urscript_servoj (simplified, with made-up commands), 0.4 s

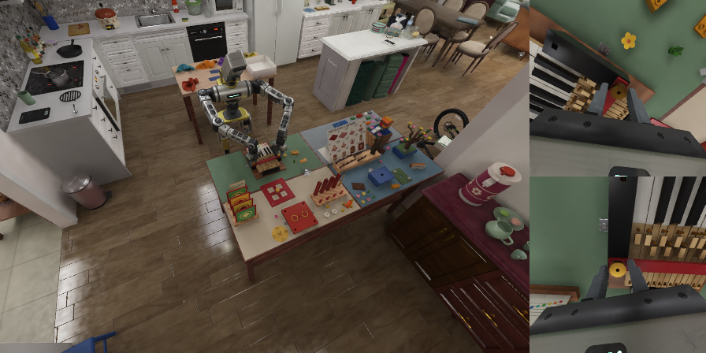R joints 80 -2 -97 45 88 -78 -153, 548 1 85, 0 0 -100, -35 94 0, 35. L joints 82 36 -99 73 87 -75 153, 532 227 87, 0 1 -100, 90 43 1, 35. Torso joints 453. Base. Camera 1614 -348 1407, -55 23 -80, 36 93 3
right: servoj([1.3997, -0.0343, -1.7013, 0.7793, 1.5349, -1.3626, -2.6686])
right: rq_move(175)
left: servoj([1.4394, 0.6258, -1.7363, 1.2780, 1.5258, -1.3144, 2.6791])
left: rq_move(175)
set_torso([0.453])
set_base([0.000, 0.000, 0.0000])

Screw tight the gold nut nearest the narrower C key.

right: servoj([1.3952, -0.0343, -1.6934, 0.7789, 1.5258, -1.3654, -2.8542])
left: servoj([1.4301, 0.6293, -1.7219, 1.2775, 1.5191, -1.3178, 2.8678])
left: rq_move(173)
set_base([0.000, 0.000, 0.0003])
